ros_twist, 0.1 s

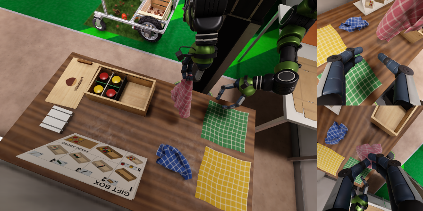R 425 -155 378, 4 -10 -99, -77 -63 3, 0, tips 0 -5 145, 12 3 146, -12 4 147. L 379 45 223, 54 -48 -70, -67 -74 -1, 34, tips 0 26 145, 12 -25 147, -12 -25 146. Base. Camera 777 -179 813, -41 -8 -91, -34 94 7

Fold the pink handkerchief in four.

right_twist: {linear: {x: 0.040, y: 0.038, z: 0.029}, angular: {x: -0.06, y: -0.06, z: 0.09}}
right_gripper: {position: 0.000}
right_thumb: {thumb_x: 0.000, thumb_y: 0.000, thumb_z: 0.000}
right_index: {index_x: 0.000, index_y: 0.000, index_z: 0.000}
right_middle: {middle_x: 0.000, middle_y: 0.000, middle_z: 0.000}
left_twist: {linear: {x: 0.014, y: 0.021, z: -0.037}, angular: {x: -0.24, y: -0.46, z: -0.32}}
left_gripper: {position: 0.035}
left_thumb: {thumb_x: 0.000, thumb_y: 0.000, thumb_z: 0.000}
left_index: {index_x: 0.000, index_y: 0.000, index_z: 0.000}
left_middle: {middle_x: 0.000, middle_y: 0.000, middle_z: 0.000}
cmd_vel: {linear: {x: 0.000, y: 0.000}, angular: {z: 0.00}}
